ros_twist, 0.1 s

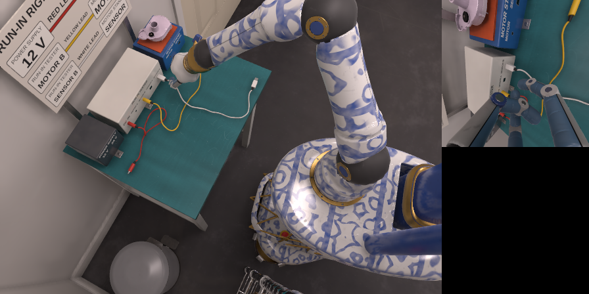R 610 -186 115, 54 -12 -83, -73 44 -53, 21, tips 0 28 101, 12 7 146, -12 7 147. Base. Camera 291 287 1021, 11 -30 -95, -96 -29 -2

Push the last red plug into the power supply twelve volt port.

twist: {linear: {x: 0.036, y: 0.026, z: -0.015}, angular: {x: 0.89, y: -0.08, z: -1.33}}
gripper: {position: 0.021}
thumb: {thumb_x: 0.000, thumb_y: 0.000, thumb_z: 0.000}
index: {index_x: 0.000, index_y: 0.000, index_z: 0.000}
middle: {middle_x: 0.000, middle_y: 0.000, middle_z: 0.000}
cmd_vel: {linear: {x: 0.000, y: 0.000}, angular: {z: 0.00}}
